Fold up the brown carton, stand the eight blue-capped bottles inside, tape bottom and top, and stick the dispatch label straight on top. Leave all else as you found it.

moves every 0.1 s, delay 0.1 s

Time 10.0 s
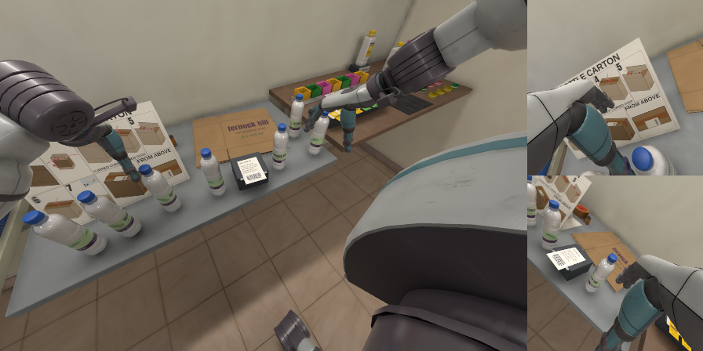C551 R549584359500600500431500572119t521486652i530630654m506630655e619443288 L403586332500600499570499428119t522514652i530370654m506370654e363558216 E456550

hold
R500498500 L500498500e502504501
R500493500e501495499 L500492500e505509502
R500487500e502489499 L500486500e508509503
R500482500e503484499 L500480500e510504503
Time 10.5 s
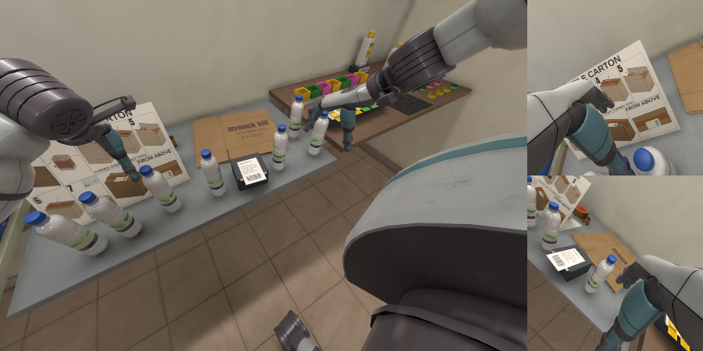C551 R549583360499600500431500572119t521486652i530630654m506630655e619443288 L402585332500600500570499428119t522514652i530370654m506370654e364562217 E456550

R500477500e500478497 L500476500501500501500e510500504
R500473500501500501500e497475495 L500473500e510496504
R500474500e498475496 L500474500e509492504
R500477500e500477499 L500476500e508489502
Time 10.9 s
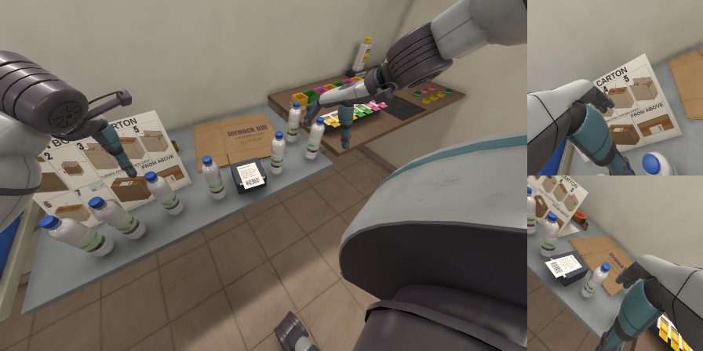C551 R547581361499600501431498572119t521486652i530630654m506630655e617443288 L401583334500600501570501429119t522514652i530370654m506370654e366571220 E456550

R500479500e501479501 L500479500e508488501
R500479500e503479501 L500478501e508486501
R500479500e506481502 L500479500e508485499
R500479500e506481503 L500478500e508484498
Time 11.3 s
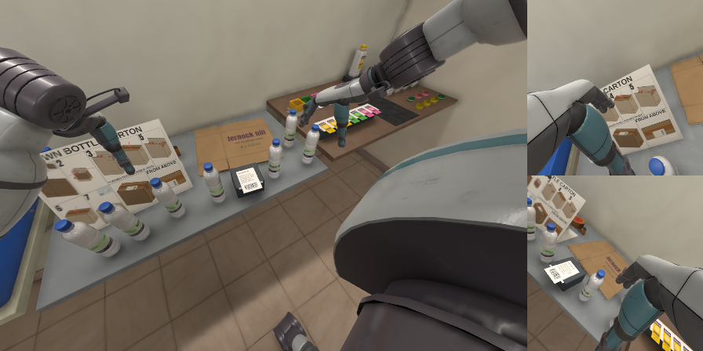C551 R545582364499600501431498572119t521486652i530630654m506630655e616444290 L398584336500600500570500428119t522514652i530370654m506370654e368576223 E456550

R500479500e506480502 L501477500e508483498
R500478500e505480501 L501477500500500501500e509483498
R500479500e506481502 L500479500e509484497
R500478500e506480502 L500478500e510484497
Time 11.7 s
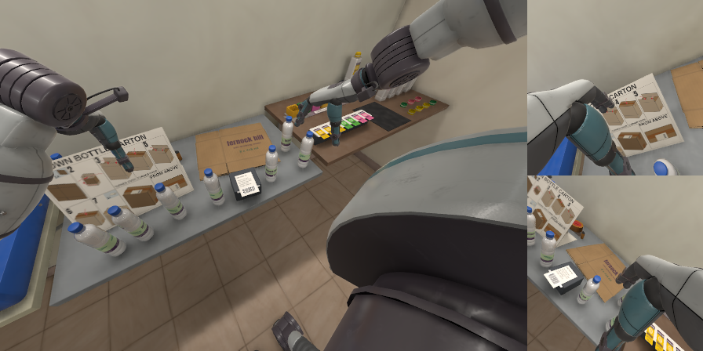C551 R541583367498600501431498572119t521486652i530630654m506630655e615446294 L395585340499600501570501428119t522514652i530370654m506370654e368579226 E456550

R501479500e507480502 L500479500e511484496
R501481500e508482504 L500481500e512484495
R500482500e508483505 L500483500e514486495
R500483500e508484506 L501485500e516488494
